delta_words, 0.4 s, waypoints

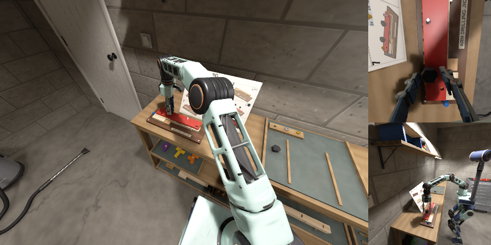R -84 523 578, 0 100 -1, -23 -1 -97, 51. Base. Camera 608, 0 75 66, 100 0 0

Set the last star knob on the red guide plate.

R right 2 up 21 ccw 1 B500500500
